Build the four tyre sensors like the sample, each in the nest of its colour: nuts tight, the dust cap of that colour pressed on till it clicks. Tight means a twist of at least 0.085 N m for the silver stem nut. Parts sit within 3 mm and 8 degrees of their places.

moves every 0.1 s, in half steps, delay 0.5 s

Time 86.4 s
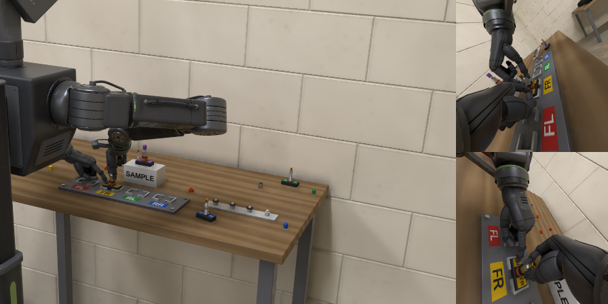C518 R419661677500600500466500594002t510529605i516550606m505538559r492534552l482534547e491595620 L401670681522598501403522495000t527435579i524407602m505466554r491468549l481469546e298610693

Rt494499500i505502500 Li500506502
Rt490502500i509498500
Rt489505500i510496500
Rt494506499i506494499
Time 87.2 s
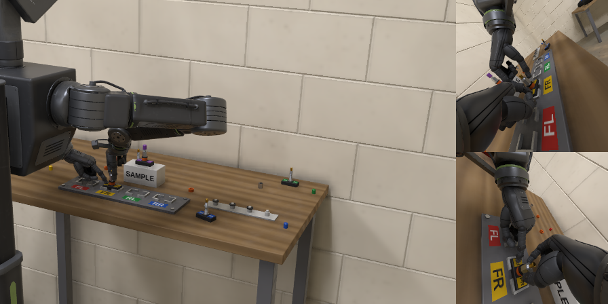C518 R419661677500600500466500594007t506526605i520554605m505538559r492534552l482534547e491595620 L401670681522597501403522495000t527435579i524407602m505466554r491468549l481469546e298610693

Ri497491497
Rt510509497i497491496 Li499506501
Rt509510497i496490496
Rt509511496i496489495 Li499507501
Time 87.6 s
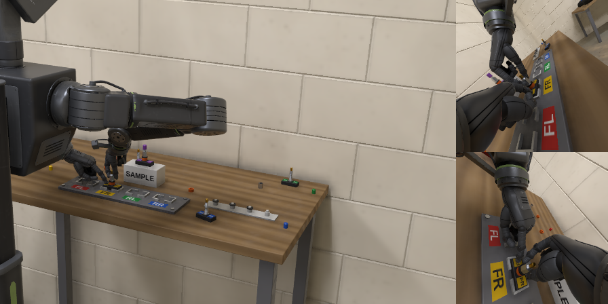C518 R419661677500600500466500594000t504533605i522547605m505538559r492534552l482534547e491595620 L401670681522597501403522495000t527435579i524407602m505466554r491468549l481469546e298610693

Rt509512495
Rt508513495 Li499508502
Rt507514495i500487495 Li499507502
Li499508503
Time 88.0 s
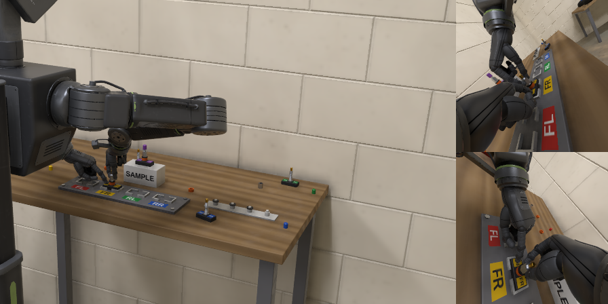C518 R419661677500600500466500594000t508531605i519549606m505538559r492534552l482534547e491595620 L401670681522597501403522495000t527435579i524408602m505466554r491468549l481469546e298610693

Rt502499500i498502500
Rt501496500i498505500 Li499507503
Li499508503
Rt496498500i503503500
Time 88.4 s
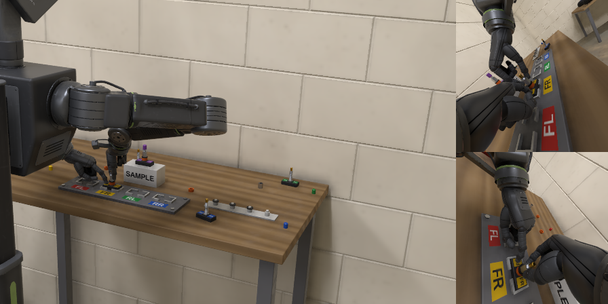C518 R419661677500600500466500594002t512529605i515550606m505538559r492534552l482534547e491595620 L401671681522598501403522495000t527435579i524408601m505466554r491468549l481469546e298610693

Rt492500500i508500500
Rt489504500i511496500 Li499507503
Rt491506500i508494500
Rt498508499i502493499 Li500507503
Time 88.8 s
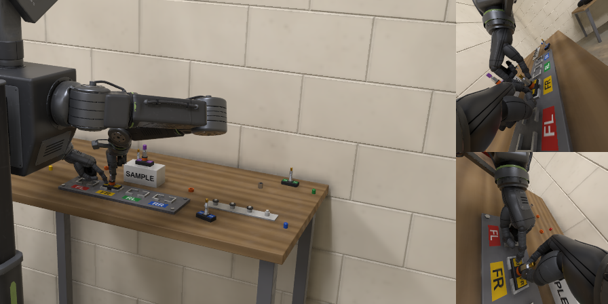C518 R419661677500600500466500594006t513526605i513553605m505538559r492534552l482534547e491595620 L401670681522598501403522495000t527435579i524408601m505466554r491468549l481469546e298610693

Rt506511498i496490497
Rt510513498i494487496
Rt511507499i495490497
Ri496491497
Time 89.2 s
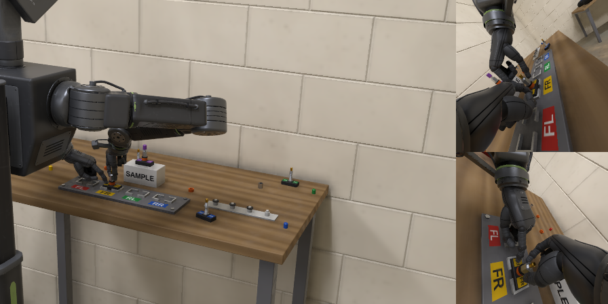C518 R419661677500600500466500594006t504527605i522553606m505538559r492534552l482534547e491595620 L401670681522598501403522495000t527435579i524408602m505466554r491468549l481469546e298610693

Rt511508498 Li499507502
Rt510510497i497490496
Rt509511496i497489495
Rt509512495
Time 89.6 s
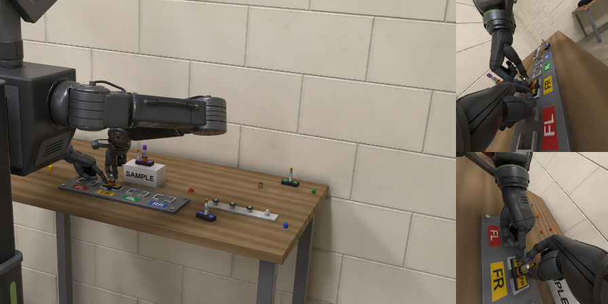C518 R419661677500600500466500594000t504533605i521548605m505538559r492534552l482534547e491595620 L401670681522597501403522495000t527435579i524407602m505466554r491468549l481469546e298610693

Rt508513495i498488495
hold
hold
Rt502500500i498501500
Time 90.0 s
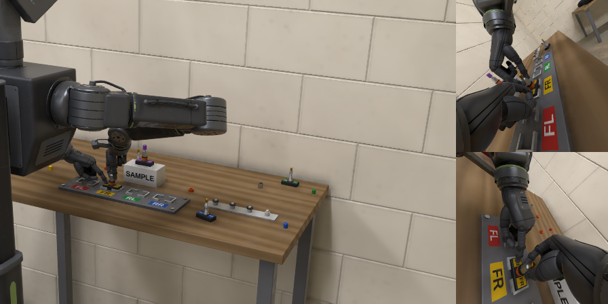C518 R419661677500600500466500594001t508530606i518549606m505538559r492534552l482534547e491595620 L401670681522597501403522495000t527435579i524408602m505466554r491468549l481469546e298610693

Rt502497500i499504500
Rt502496500i499505500
Rt499497499i502503499
Rt493499500i505501500
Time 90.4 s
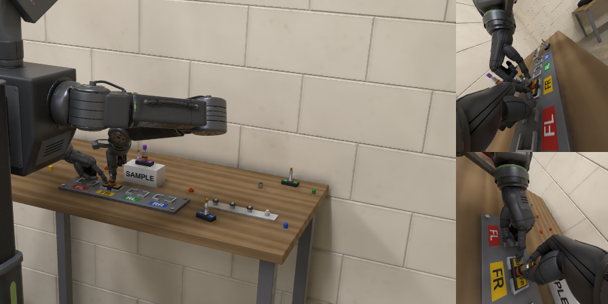C518 R419661677500600500466500594002t511529605i514550606m505538559r492534552l482534547e491595620 L401670681522597501403522495000t527435579i524408602m505466554r491468549l481469546e298610693

Rt489503500i509497500 Li500507502
Rt489505500i509495500
Rt495507499i505494499
Rt503510499i499491498
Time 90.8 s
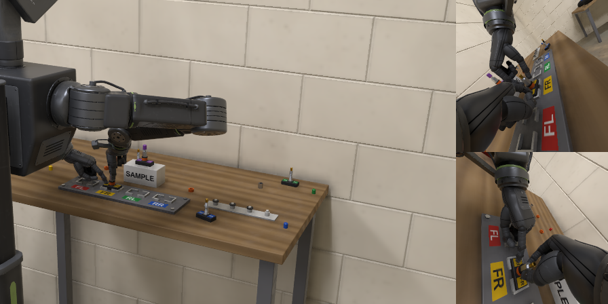C518 R419661677500600500466500594008t514526605i513554605m505538559r492534552l482534547e491595620 L401670681522597501403522495000t527435579i524408602m505466554r491468549l481469546e298610693

Rt510512498i495488497
Rt510512498i494487497 Li499507502
Rt511507499i496491497
Ri496491496
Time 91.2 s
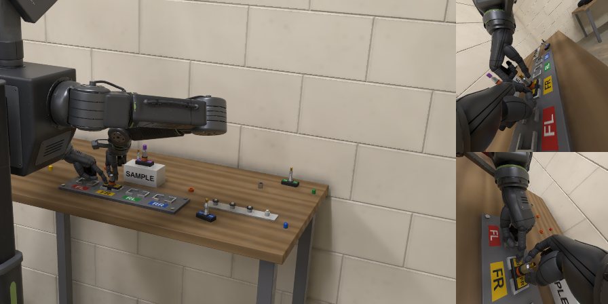C518 R419661677500600500466500594004t502528605i523551605m505538559r492534552l482534547e491595620 L401670681522597501403522495000t527435579i524408602m505466554r491468549l481469546e298610693

Rt511509497
hold
Rt509512495i497489495
Ri497488495
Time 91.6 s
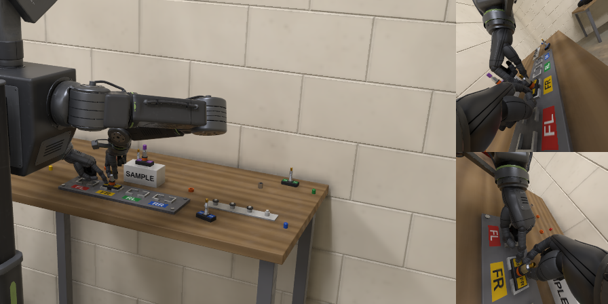C518 R419661677500600500466500594000t505533605i520548606m505538559r492534552l482534547e491595620 L401670681522597501403522495000t527435579i524408602m505466554r491468549l481469546e298610693

Rt508513495
hold
hold
Rt502498500i499502500
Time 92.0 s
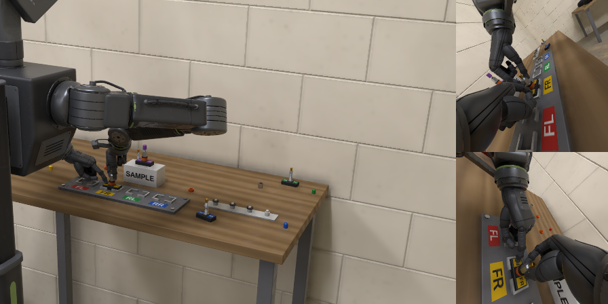C518 R419661677500600500466500594001t509530605i518549606m505538559r492534552l482534547e491595620 L401670681522598501403522495000t527435579i524408602m505466554r491468549l481469546e298610693

Rt502496500i499505500
R499500498t500496500
Rt495498500i503503500 Li499507503
Rt491501500i508499500
